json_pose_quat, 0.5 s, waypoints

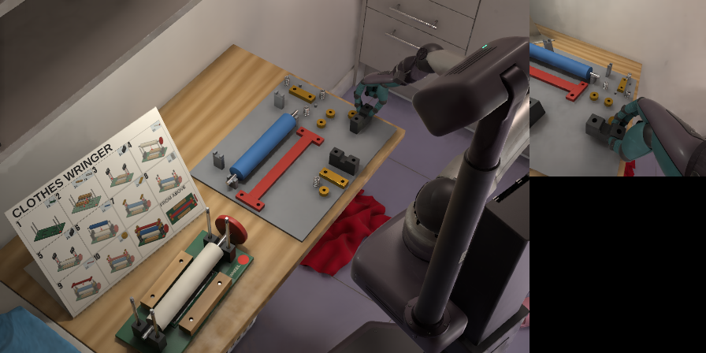R 525 -266 51, -8 34 -94, 97 24 0, 18, tips 15 31 123, 23 64 125, 6 64 125, -10 40 63, -21 39 57. Base. Camera -411 837 1534, 49 -39 -78, -62 -78 0
{"arm": {"position": [0.525, -0.266, 0.051], "rotation": [0.139, -0.608, -0.775, -0.107], "gripper": 0.018, "thumb": [0.015, 0.031, 0.123], "index": [0.023, 0.064, 0.125], "middle": [0.006, 0.064, 0.125], "ring": [-0.010, 0.040, 0.063], "little": [-0.021, 0.039, 0.057]}, "base": [0.000, 0.000, 0.000]}

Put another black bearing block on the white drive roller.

{"arm": {"position": [0.515, -0.188, 0.124], "rotation": [0.148, -0.510, -0.842, -0.090], "gripper": 0.003, "thumb": [0.019, 0.064, 0.109], "index": [0.021, 0.044, 0.117], "middle": [0.005, 0.048, 0.117], "ring": [-0.010, 0.041, 0.057], "little": [-0.021, 0.040, 0.053]}, "base": [-0.001, 0.000, 0.000]}
